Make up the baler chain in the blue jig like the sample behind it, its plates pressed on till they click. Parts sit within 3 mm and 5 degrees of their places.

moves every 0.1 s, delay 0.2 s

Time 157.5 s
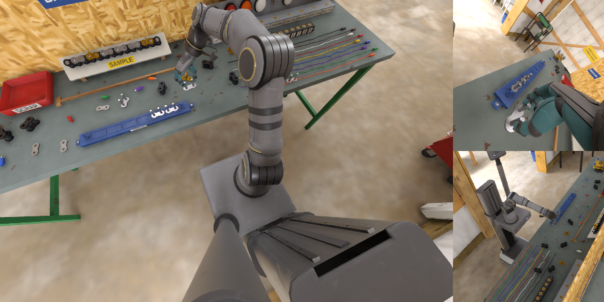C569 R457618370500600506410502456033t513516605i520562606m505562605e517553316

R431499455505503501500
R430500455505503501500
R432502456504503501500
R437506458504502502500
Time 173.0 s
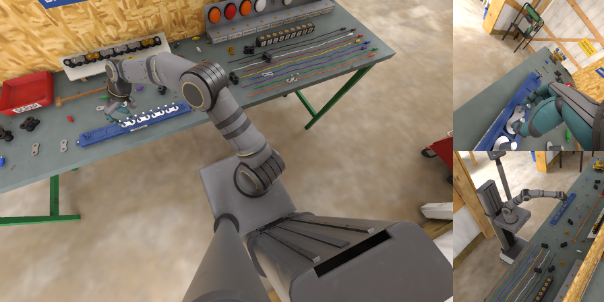C569 R394631334499600498406499465035t512514605i520562606m505562605e486565313

R519478507500505500500t500494500i499507500m500506500
R537482514500512500500t500496500
R557489521500520499500
R571494525500526499500
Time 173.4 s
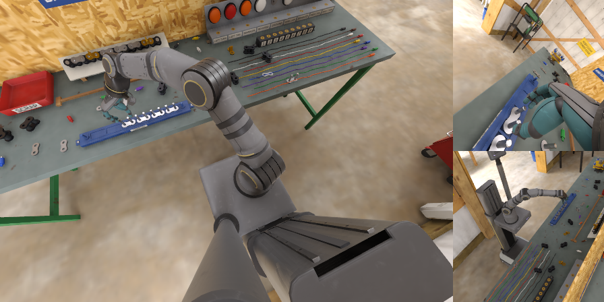C569 R397626335499600499405499467043t512511605i520567606m505567605e488563312

R578498527500530499500t501500500
R582499529500533499500
R580500529499535499500m501500500
R576500532499537499500i501500500
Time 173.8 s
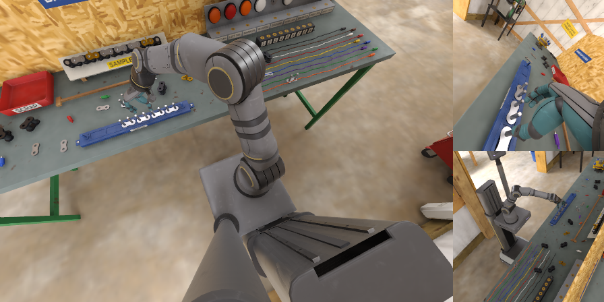C569 R418624343499600499400499495047t512509605i519570606m505569605e503551306

R568501540499538499500
R561500549500539498500
R558500555500540498500
R558500556500540499500
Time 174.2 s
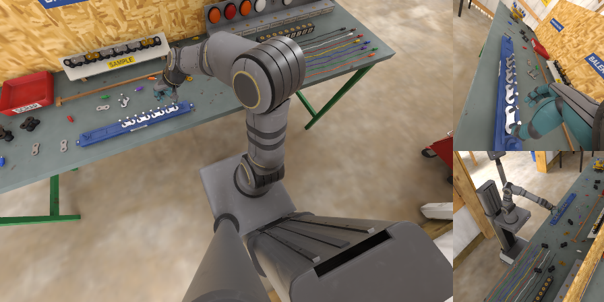C569 R442624354499600499407499535047t513509605i520569606m506569605e514543296

R562500553500540499500
R565500549500540499500
R569500544501541499500
R572500540501541499500
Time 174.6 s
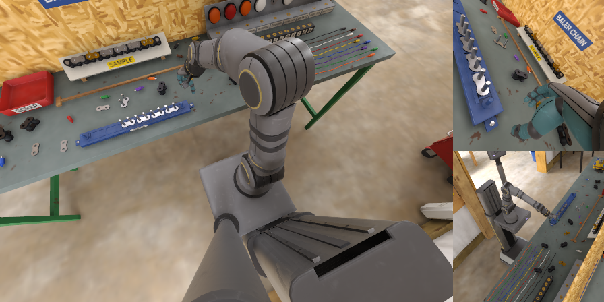C569 R461624371499600498431501572047t513509605i520569606m506569605e516542294

R576499534501541499500
R578499529500541499500
R581500523500541499500
R582500518500541499500
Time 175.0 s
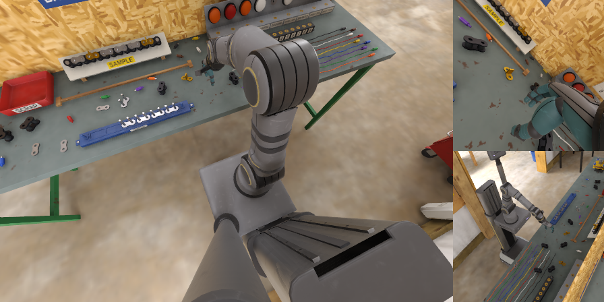C569 R484624383499600499470501595047t513509605i520569606m506569605e517542293

R584500511500541499500
R585500505500541499500
R585500498500541498500
R585500494500540498500
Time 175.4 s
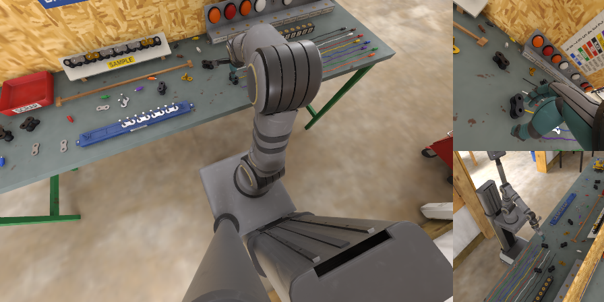C569 R510624388499600499515501599047t513509605i520569606m506569605e518542293

R582499496500539498500
R580499502500538499500
R579500512500537499500
R580500521500536499500
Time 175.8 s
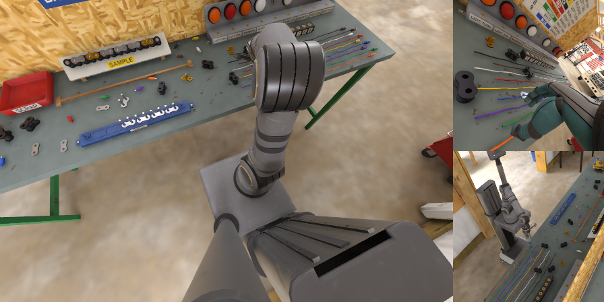C569 R537624387499600500556501583047t513509605i520569606m506569605e520542293

R578501526500533499500
R575502526500530499500
R565505523500524499500
R554507519500519499500
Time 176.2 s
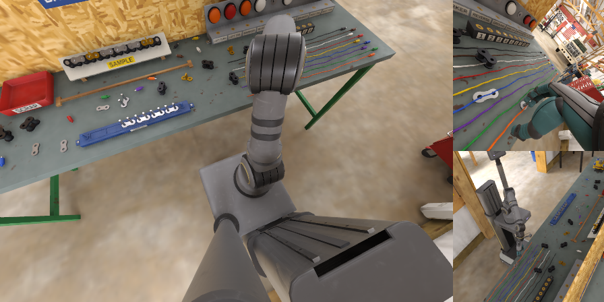C569 R562624393499600500583501555047t513509605i520569606m506569605e519546305

R536510513500513499500
R521512508
R510509504
R504505502501501500500
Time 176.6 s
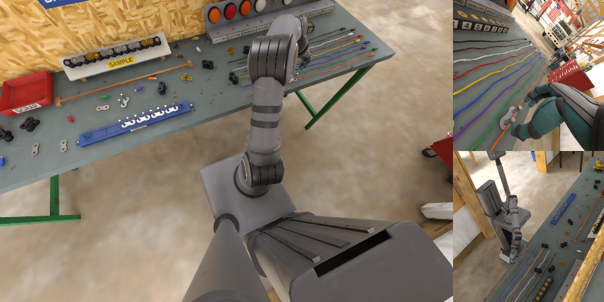C569 R578625401500600499593500536047t513509605i520569606m506569605e521554322

hold
R500500500
hold
hold
R499505500500501500500
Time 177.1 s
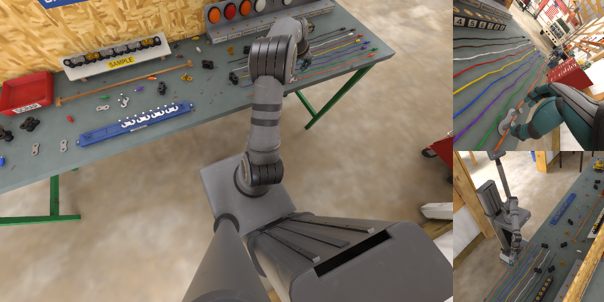C569 R581628399500600500594500535047t513509605i520569606m506569605e523557321

R499509499
R499515499
R500517499
R500516500
R500511500
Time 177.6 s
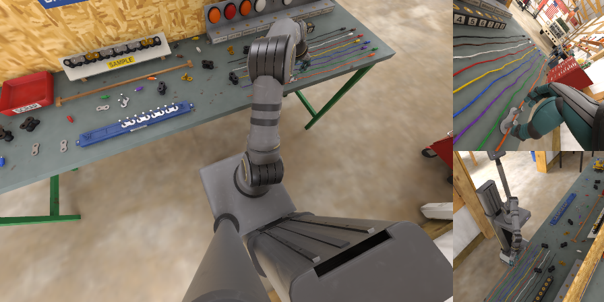C569 R580631399500600500594500534047t513509605i520569606m506569605e522557322

R500506500
hold
hold
hold
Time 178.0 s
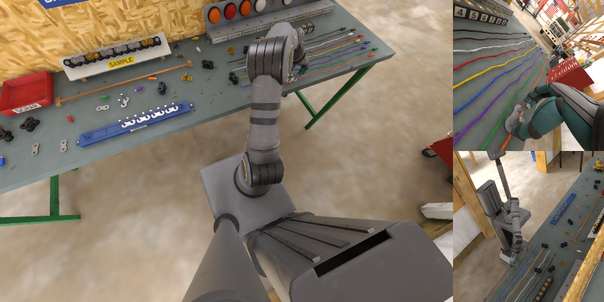C569 R579633401500600500594500534047t513509605i520569606m506569605e521557325

hold
hold
R500500500
R499500500
hold
hold
R500500500
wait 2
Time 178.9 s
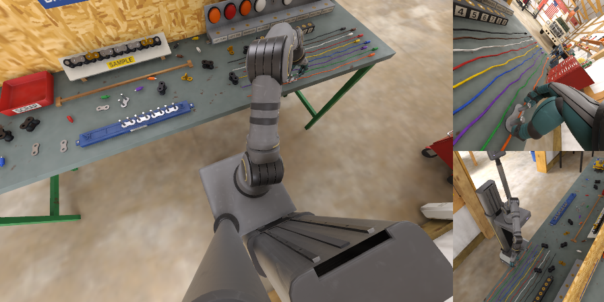C569 R580635399500600500594500534047t513509605i520569606m506569605e522559323

R501500500
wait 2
Rt500505500i500496500m500495500
hold
Ri500495500m500495500
Rt500504500i500494500m500495500
Rt500504500
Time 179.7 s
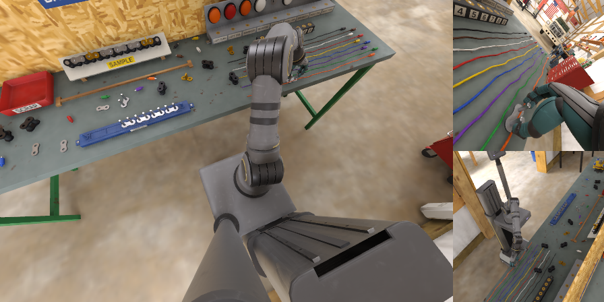C569 R580635399500600500594500534040t513513605i520566606m506565605e522559323

Rt500501500i499498500m500499500
Rt500505499i499498499m500499499
Rt500508499i499497499m500498499
R501494501
R501483501i500495499m500496499
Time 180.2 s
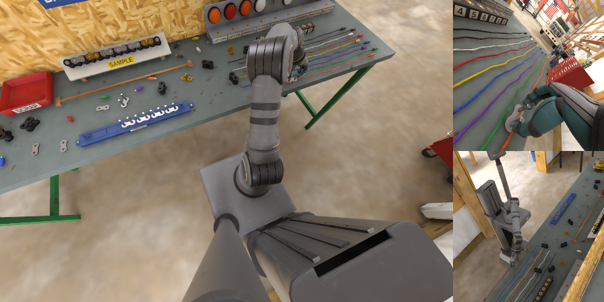C569 R580635399500600500594500534035t513515605i520563606m506562605e522559323

R500468501
R500453500
R500449500t501507499
R500455500
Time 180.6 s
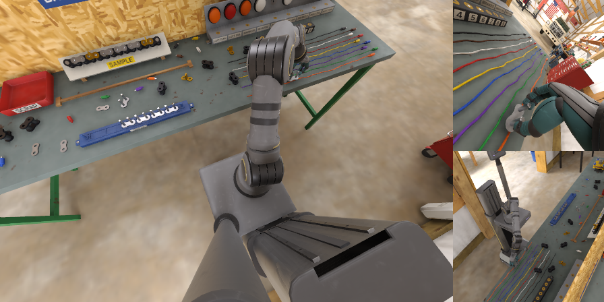C569 R579630401500600500594500534033t513516605i521562605m506562605e521556324

R500469500
R500483500
hold
R500497500
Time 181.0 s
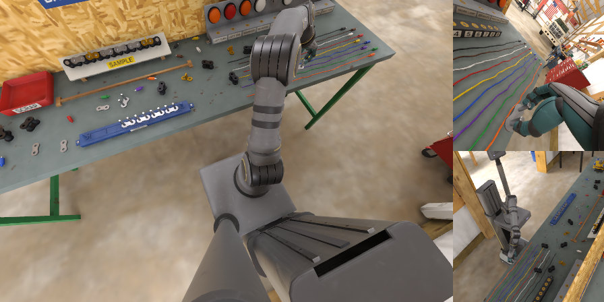C569 R580617399500600500594500534033t513516605i521562605m506562605e523554318

hold
hold
hold
B500503500
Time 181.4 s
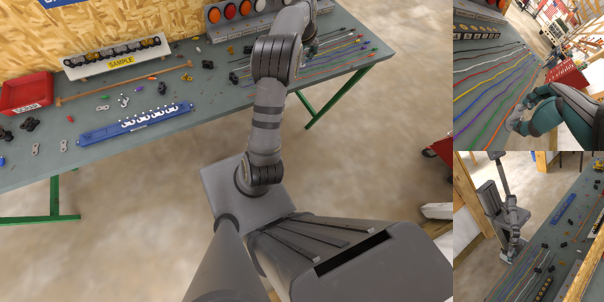C569 R579613401500600500594500534033t513516605i521562605m506562605e522552320

B501508500
B501515500
B501521500
B501528500
B502533500
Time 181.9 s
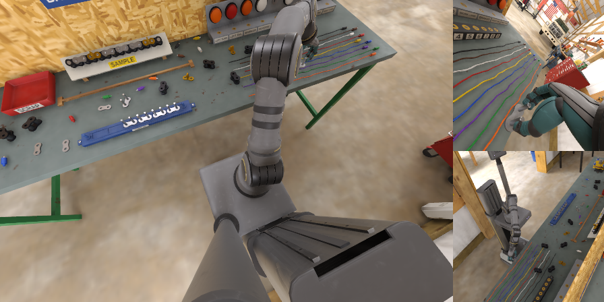C569 R579615398500600500594500534033t513516605i521562605m506562605e522554317

B502539500
B503544500
B503549500
B503553500
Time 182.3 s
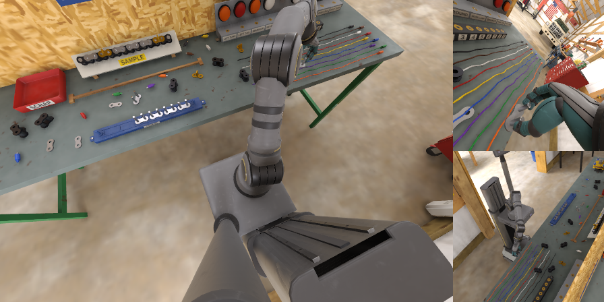C568 R579617407500600500594500534033t513516605i521562605m506562605e522555325

B503558500
B503562500
B504566500
B504569500
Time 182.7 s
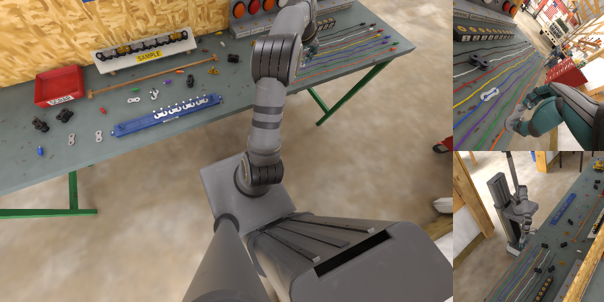C569 R577616399500600500594500535033t513516605i521562605m506562605e520555318

B504572500
B504573500
B504575500
B505576500
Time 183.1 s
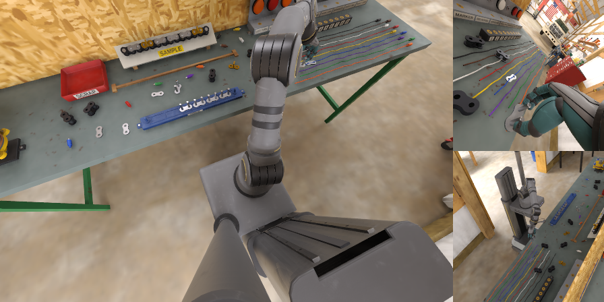C570 R579616396500600500594500534033t513516605i521562605m506562605e521555315

B505577500
B504577500
B504577500
B504576501
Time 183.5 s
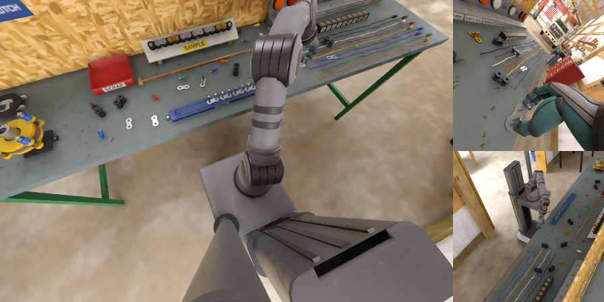C569 R573617399500600500594500535033t513516605i521562605m506562605e513555316

B504574501
B504572500
B504570500
B504567500
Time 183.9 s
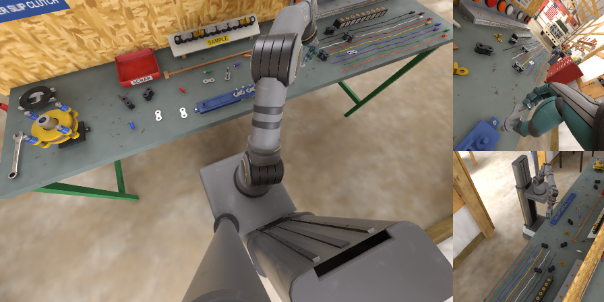C569 R574617398500600500594500535033t513516605i521562605m506562605e518556317

B504564500
B504560500
B503555500
B503551500
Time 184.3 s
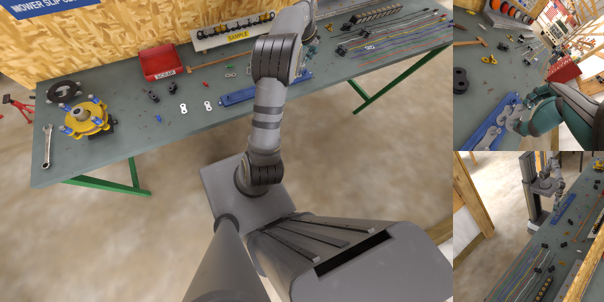C569 R576616398500600500594500535033t513516605i521562605m506562605e520555317

B502546500
B502541500
B502535500
B502529500
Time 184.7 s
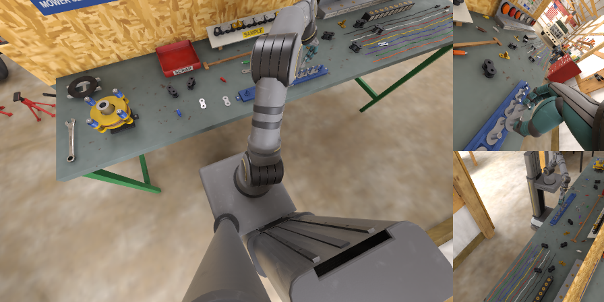C569 R579618400500600500594500535033t513516605i521562605m506562605e523557318

B502523500
B501517500
B500511500
B500505500
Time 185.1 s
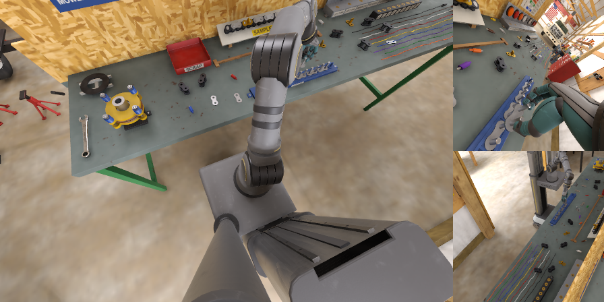C568 R576616403500600500594500535033t513516605i521562605m506562605e519555322

hold
hold
hold
hold
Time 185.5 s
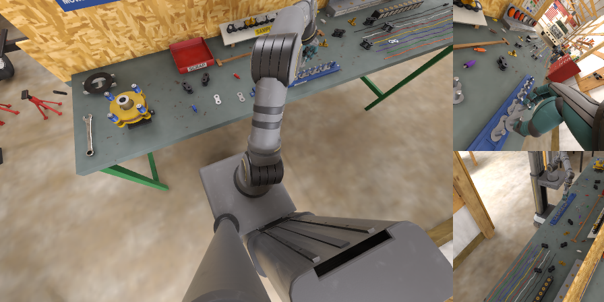C569 R582617397500600500594500535033t513516605i521562605m506562605e526556316

R492505495502499502500
R482510489504499503500
R466512480508498506500
R455513474510497508500
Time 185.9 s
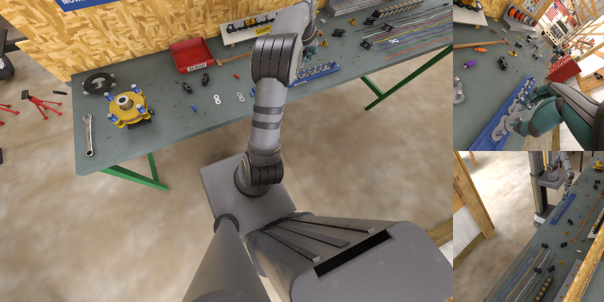C569 R580618396498600502593501535033t513516605i521562605m506562605e525554314

R460520476509497508500
R473528483507498506500
R487530492
R494525498
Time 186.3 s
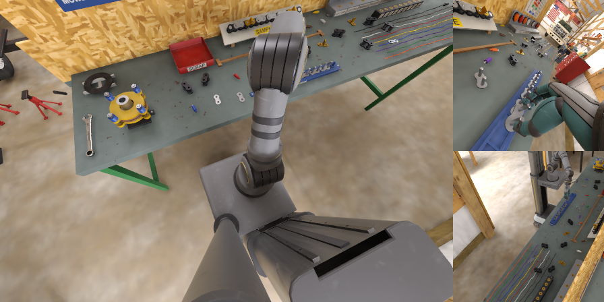C569 R569623389491599511592504538033t513516605i521562605m506562605e523549305

R498516499
Rt500508499i499496500
hold
hold
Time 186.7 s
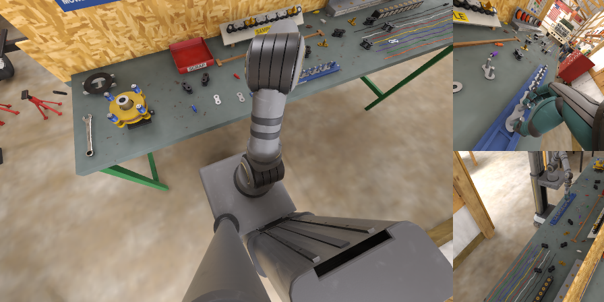C569 R567630388489599513592505539033t513516605i521562605m506562605e521549304

hold
R502502499502499502500
R503505499503499503500
R503506499503499502500
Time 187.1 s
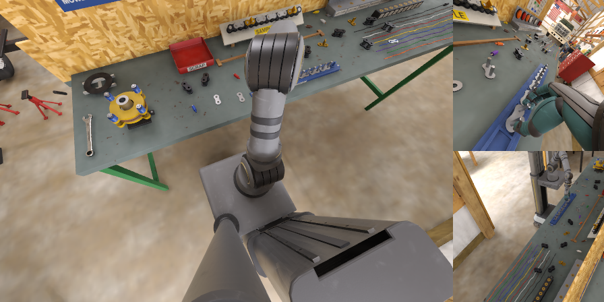C569 R567631388489598513592505539033t513516605i521562606m506562605e522549304

R502505499502499501500
R502504499
R504502498500498500500
R503501500498499498500
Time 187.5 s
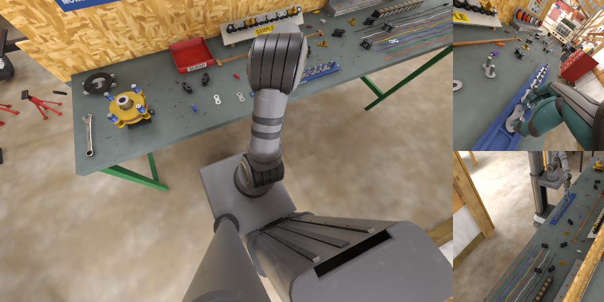C569 R567633388487598516591506540033t513516605i521562606m506562605e522549304

R501501501495499495500
R498501503491500493500
R497501504490500492500
R497501504492500493500
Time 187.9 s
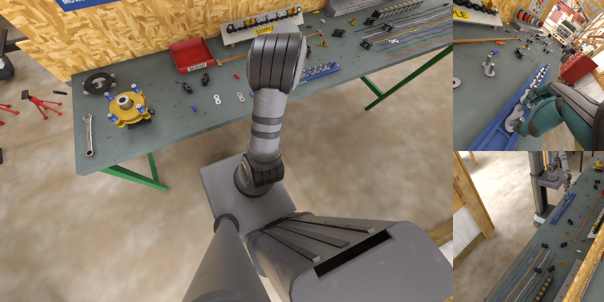C569 R568633388489599513591504541033t513516605i521561606m506561605e522549305

hold
R500500501
hold
hold
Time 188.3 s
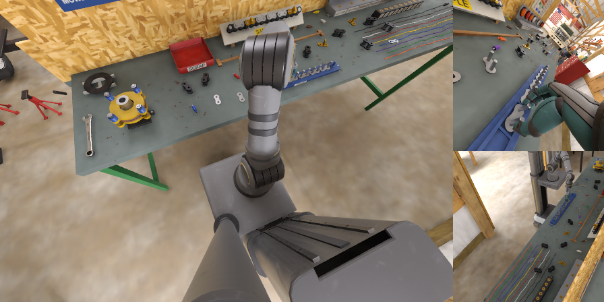C569 R567633388496600505591501541033t513516605i521561606m506561605e519551308

Rt500504499i499498500m500499500
Rt500501500i500500501m500499500
Rt500499500i500501500m500501500
R500497500t500499500i500502500m500502500
R500489500t500498500i500503499m500503500
R500480503500498500500t500497500i500503500m500503500
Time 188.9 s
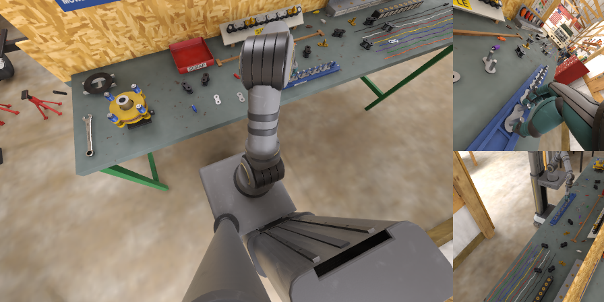C569 R567633388497600505591501541035t513514605i521562606m505562605e519551308

R500479515500490500500t500495500i500507500m500505500
R500483529500481499500t500496500i500505500m500505500
R501489540499471498500
R501494545499465497500t500500499
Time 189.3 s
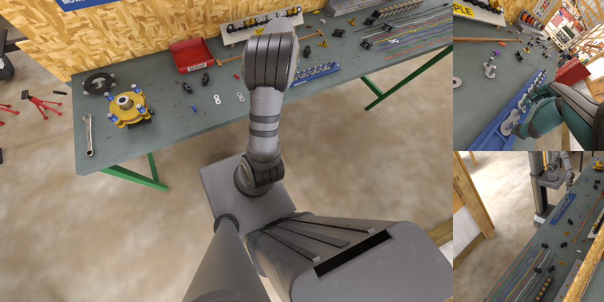C569 R567627392496600504588501548046t513510605i521569606m505567605e521550307

R501497546500462497500i499500500
R502499546500460498500
R502500546500460498500
R501501546500460499500
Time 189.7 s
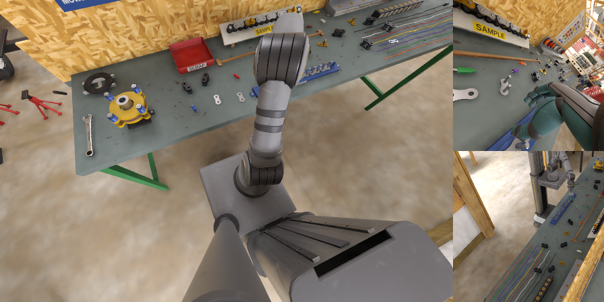C569 R567626404498600502566500575047t513510604i520570606m506569605e526553311

R501503546500462499500
R501506544500466499500
R502509533500475500500
R501511521501484500500
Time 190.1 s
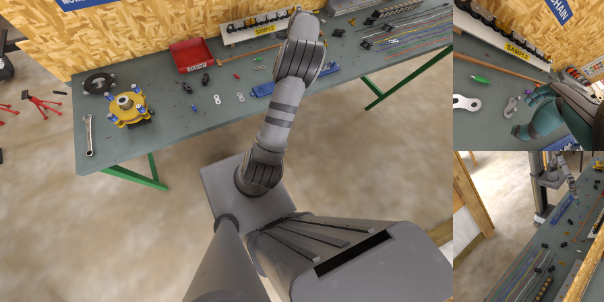C569 R567627419499600500529500596047t513510604i520569606m506569605e539560319

R501509510
hold
hold
hold
